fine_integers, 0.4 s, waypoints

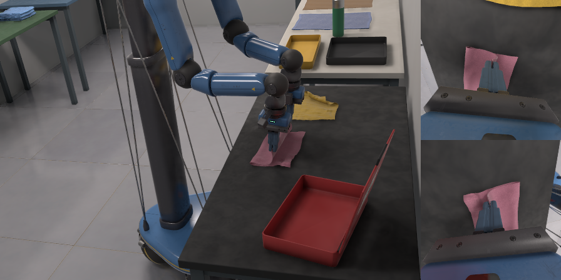R 450 -268 66, -10 0 -100, -100 -1 10, 2. L 447 -59 65, -10 0 -100, 100 0 -10, 2. Base. Camera 886 -1685 923, -37 80 -48, 93 36 -11
44955,-26848,6569,21829,-21604,-1056,232,44726,-5865,6463,-21649,-21740,1056,243,0,0,0

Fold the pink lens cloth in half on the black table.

46950,-26817,2628,21457,-21236,-1801,0,46693,-5833,2526,-21287,-21417,1838,2,16,-4,0
